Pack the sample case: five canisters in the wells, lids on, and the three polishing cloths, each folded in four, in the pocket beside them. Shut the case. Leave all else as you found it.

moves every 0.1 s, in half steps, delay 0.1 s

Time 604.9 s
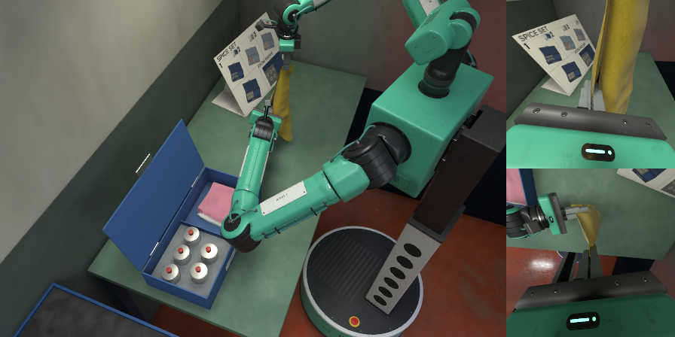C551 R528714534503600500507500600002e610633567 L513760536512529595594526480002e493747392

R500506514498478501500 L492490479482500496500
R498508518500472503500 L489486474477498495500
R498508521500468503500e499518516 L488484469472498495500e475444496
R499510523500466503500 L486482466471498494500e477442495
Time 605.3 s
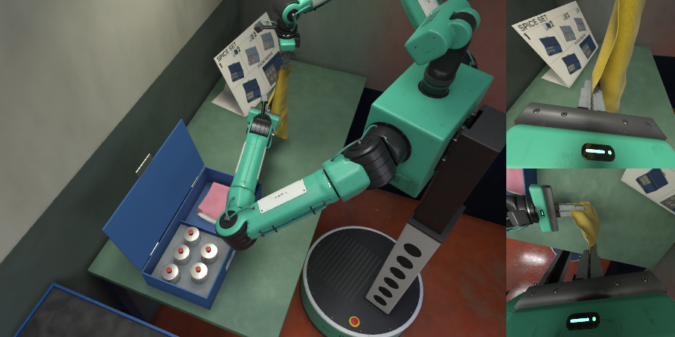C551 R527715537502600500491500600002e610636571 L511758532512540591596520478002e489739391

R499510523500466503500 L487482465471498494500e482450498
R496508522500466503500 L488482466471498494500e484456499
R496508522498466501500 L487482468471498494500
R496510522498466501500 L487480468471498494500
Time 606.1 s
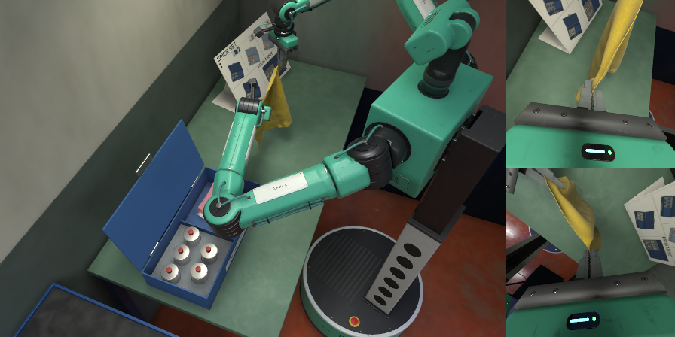C551 R524720547500600499443501582002e611645579 L504750517514574566597503477002e483720390

R492512520498472501500 L492468486467504506500
R492512520498474501500 L495466489467506509500
R494512519500472503500 L495464489468506510500
R497514520501472502500e492518506 L495462489468506510500
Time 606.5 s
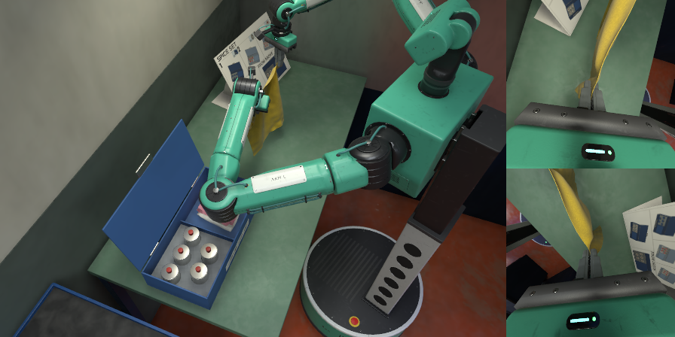C551 R522723551499600498429501570002e610650582 L502745514513586549596501474002e480713399

R494512519500474500500 L494462487466506512500
R493512517498474501500 L494460487466508512500
R494514519498474501500 L492460489468508510500
R494512519501476502500 L496466491471506508500
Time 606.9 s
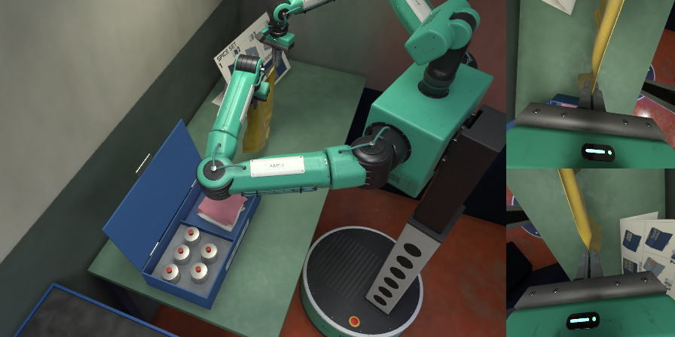C551 R520726555499600497414501552002e609654584 L500735511506597523595501468002e477705410

R496510515501480502500 L496470491476504507500
R500506510500486500500 L497478492483502507500
R500502507500492500500 L500484493489502505500
L501492494494502502500
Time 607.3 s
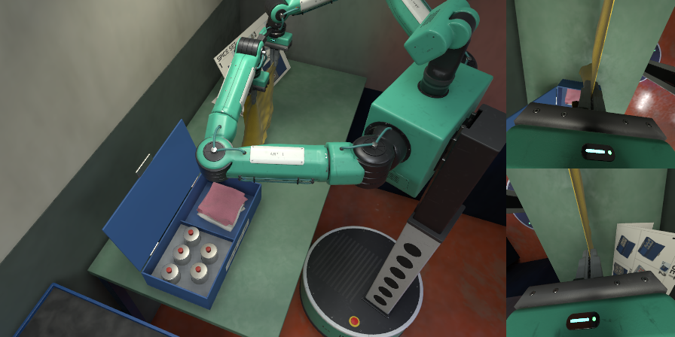C551 R518729559499600497408500538002e608657585 L498730509502600505594500465002e477698419

hold
hold
hold
hold
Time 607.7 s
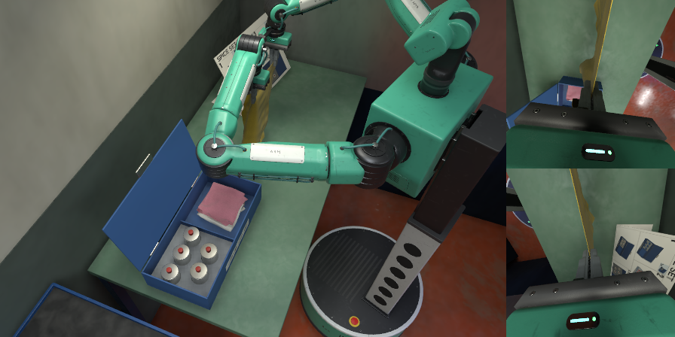C551 R518729559499600497407500537002e608658585 L498729509501600502593500464002e477697421

hold
hold
hold
hold
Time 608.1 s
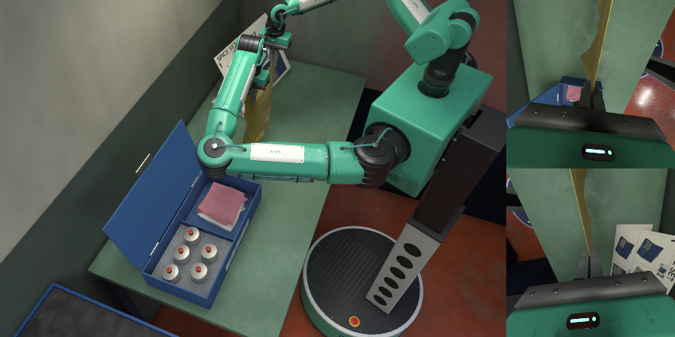C551 R518729559499600497407500537002e608658585 L498729509501600502593500464002e477697421

hold
hold
hold
hold
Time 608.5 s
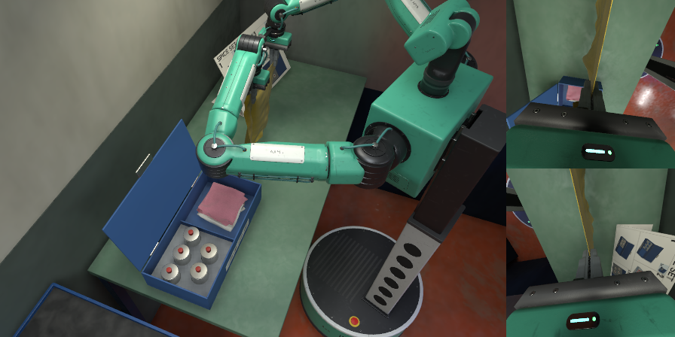C551 R518729559499600497407500537002e608658585 L498729509501600502593500464002e477697421

hold
hold
hold
hold
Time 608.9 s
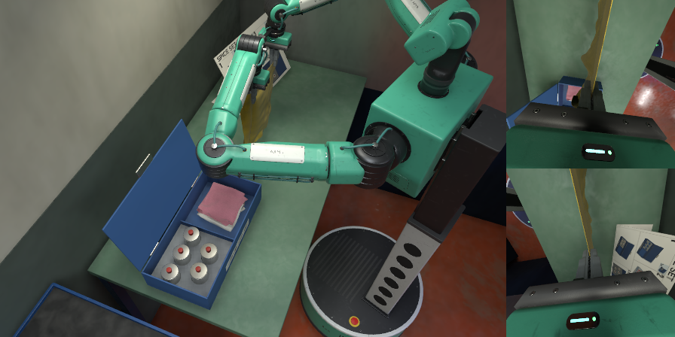C551 R518729559499600497407500537002e608658585 L498729509501600502593500464002e477697421

hold
hold
hold
hold
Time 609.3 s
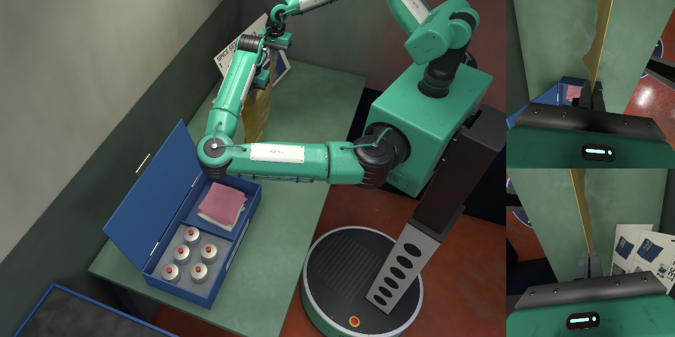C551 R518729559499600497407500537002e608658585 L498729509501600502593500464002e477697421

hold
hold
R502500506 L498502501
R499502508 L496506505
